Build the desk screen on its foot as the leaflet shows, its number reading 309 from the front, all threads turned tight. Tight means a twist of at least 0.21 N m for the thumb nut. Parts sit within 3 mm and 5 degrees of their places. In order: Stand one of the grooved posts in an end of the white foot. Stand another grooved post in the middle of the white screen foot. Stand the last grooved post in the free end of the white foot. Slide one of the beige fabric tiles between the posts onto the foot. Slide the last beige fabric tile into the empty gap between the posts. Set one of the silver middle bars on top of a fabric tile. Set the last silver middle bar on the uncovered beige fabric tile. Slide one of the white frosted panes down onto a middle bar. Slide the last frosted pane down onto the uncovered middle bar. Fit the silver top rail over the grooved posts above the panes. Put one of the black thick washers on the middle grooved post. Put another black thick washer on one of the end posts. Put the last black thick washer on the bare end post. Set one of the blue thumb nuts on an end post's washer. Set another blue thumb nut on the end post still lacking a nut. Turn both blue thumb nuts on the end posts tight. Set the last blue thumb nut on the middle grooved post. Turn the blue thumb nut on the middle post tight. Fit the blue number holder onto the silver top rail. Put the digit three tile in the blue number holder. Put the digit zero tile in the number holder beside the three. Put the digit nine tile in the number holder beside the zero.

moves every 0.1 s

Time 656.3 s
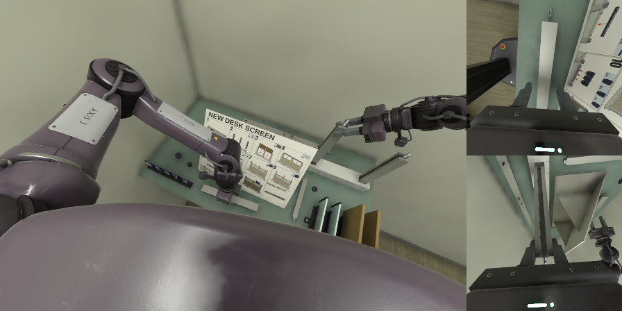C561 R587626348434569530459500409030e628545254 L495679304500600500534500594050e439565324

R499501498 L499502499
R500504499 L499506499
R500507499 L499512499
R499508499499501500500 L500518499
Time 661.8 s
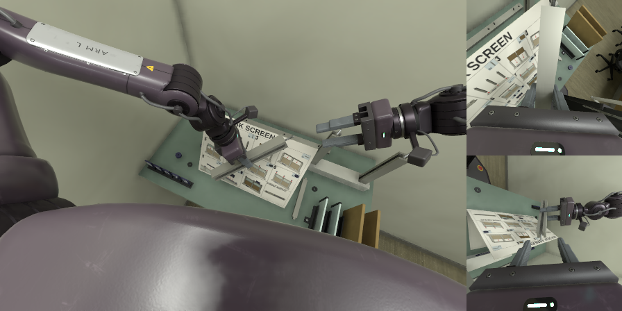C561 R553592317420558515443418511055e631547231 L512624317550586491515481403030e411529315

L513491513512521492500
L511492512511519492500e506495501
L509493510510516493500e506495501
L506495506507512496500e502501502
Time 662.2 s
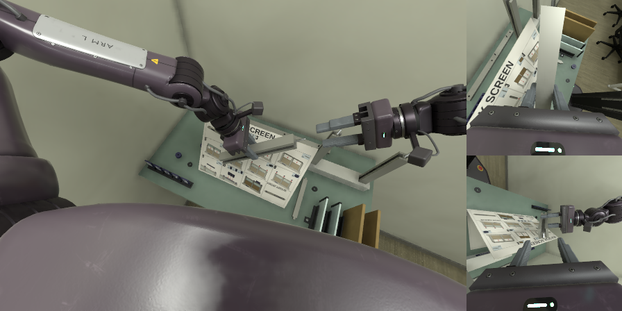C561 R553592317420558515443418511055e631547231 L517622322556582490487497401030e413527315

L503497503504507498500e502507503
L500498501502503499500
hold
hold
hold
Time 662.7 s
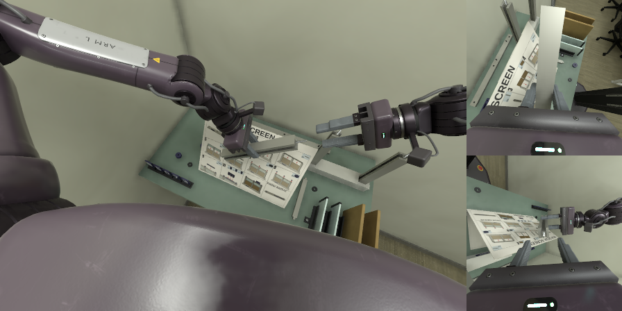C561 R553593317420558515443418511055e631547231 L518621323556582490482500402030e413529316

R495502499
R491505500
R485509501
R480513502
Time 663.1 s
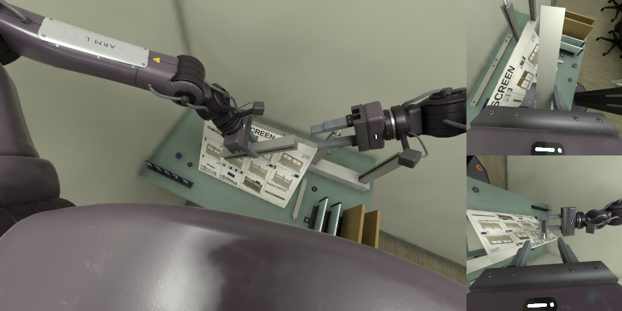C561 R551594317420558515443418511055e631547234 L518621323556582490482500402030e413529316

R476516502500500501500
R474517503
R475517503e497498522
R478515503
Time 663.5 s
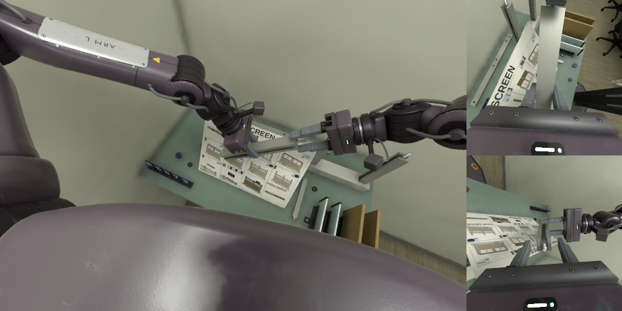C561 R539603319419557514444418511055e631547241 L518621323556582490482500402030e413529316

R482511502
R486508501500501500460
R492504500501501500460
R496502499501500500460
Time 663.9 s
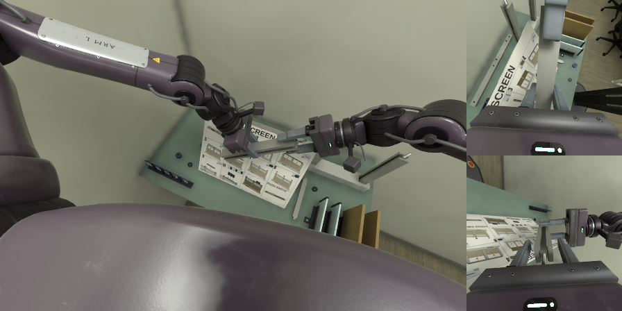C561 R534607320419557515444418511055e630548246 L518621323556582490482500402030e413529315

hold
R499500499500500500460
R499499499500500500470
hold
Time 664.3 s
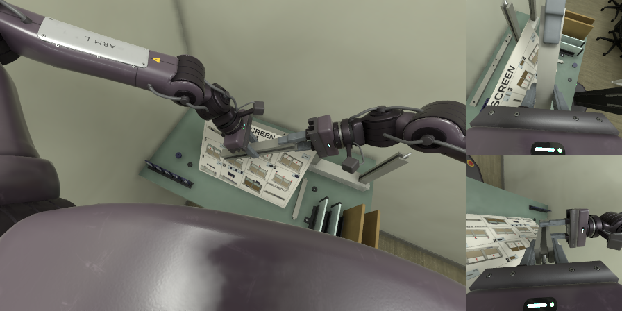C561 R533607320419557515444418510030e630548246 L518621323556582490482500402030e413529316

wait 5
R500500499
hold
hold
hold
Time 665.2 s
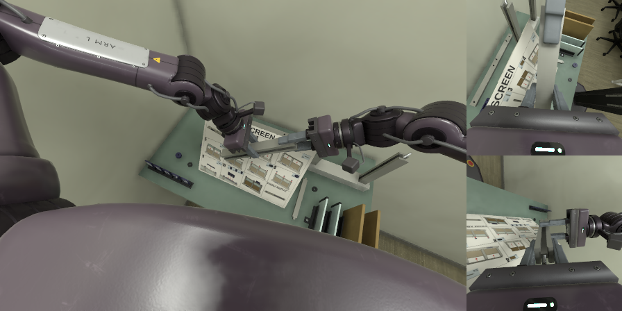C561 R533607320419557515444418510030e630548246 L518622323556582490482500402030e413529316

L499499499500500499530
hold
hold
hold
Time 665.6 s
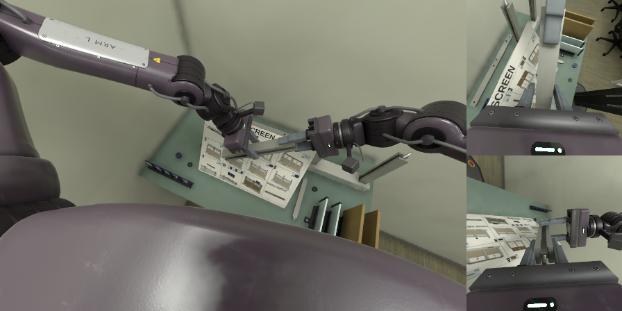C561 R534608320419557515444418511030e630548246 L518621323556582490483500402045e413529316

hold
hold
hold
hold
L497497499
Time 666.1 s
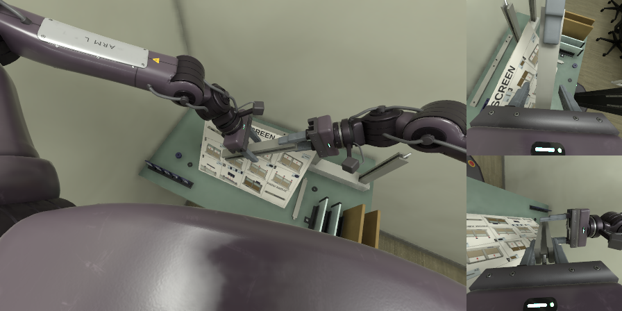C561 R533608320419557515444418511030e630548246 L518621323557582490482500402060e413529315

L494491499
L487482501
L479471503
L470466507500500502500
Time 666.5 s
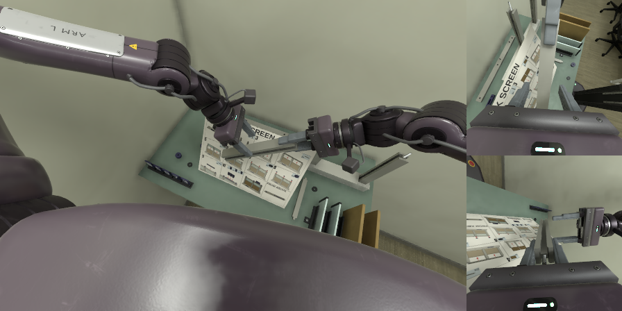C561 R533608320419557515444418511030e630548246 L513614324557582490483500402060e406526310

L462467511500499505500
R499495499 L456475519499496509500e481493481
R499489499 L451487526499494513500e491494488
R500479500500500500500 L449498533499492516500e500493496
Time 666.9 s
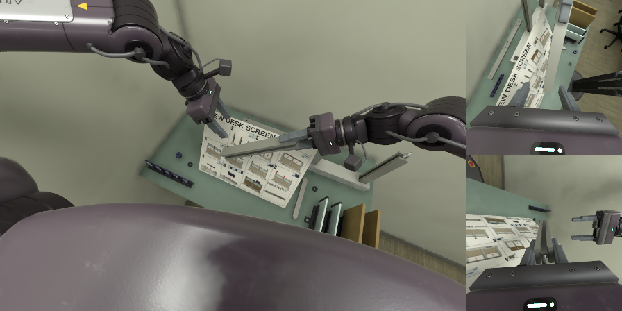C561 R534604320419557515444418511030e630547246 L492603334544589493490497401060e397522302

R501466501 L448504536499491518500e507496504
R503458506502499499500 L446507537500491520500e511497508
R506457514504497496500 L446508537501490520500e514498511
R511460524506494493500 L448507535501490519500
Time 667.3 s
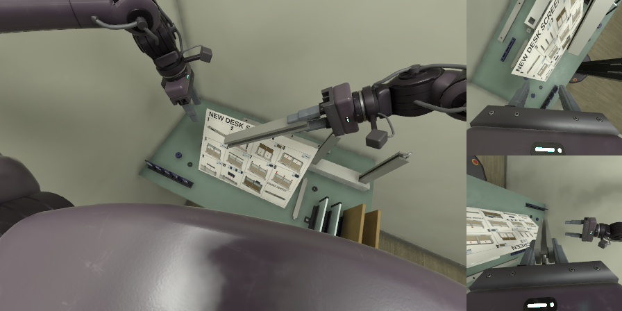C561 R536587325422561514439421506030e630543247 L469606350519598497506495400060e399521303

R515466535508492490500 L453506532502491517500
R518472543509491489500e483470537 L463505526502493514500
R519475546510489488500 L476503516502495510500
R518481544510488486500 L486501508502497506500
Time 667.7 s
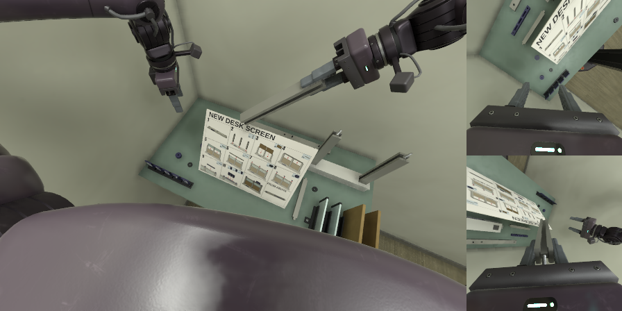C561 R544575344432573511426434485030e623530261 L455608359502600500516499401060e404519305

R515491538510487485500 L494500501501499503500
R509505532510486485500
R504520527510484485500 L499499498
R500532523509483484500
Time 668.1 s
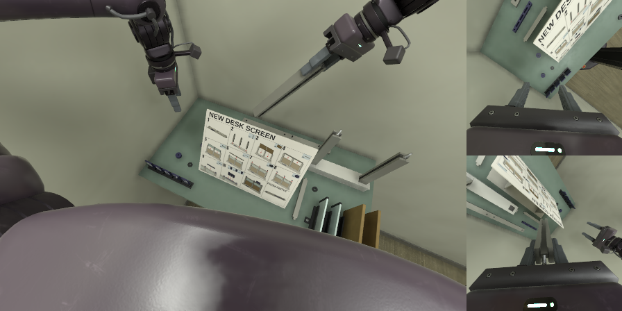C561 R547580358449585509420456459030e609519275 L454608360500600500516500401060e405519306

R498539522507482484500
R497542520506481484500
R497541519506481484500
R497540516505480484500
